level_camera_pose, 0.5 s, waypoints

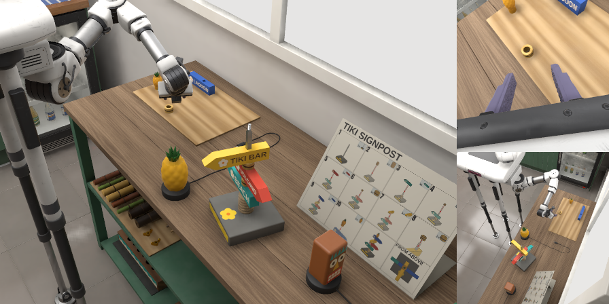R -181 886 1467, -13 69 71, 98 0 18, 55. Base. Camera 1035, 1 61 79, 100 -1 0
R455721617487569571598500518055 B500500500

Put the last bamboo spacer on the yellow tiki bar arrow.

R446744643467569564589500545055
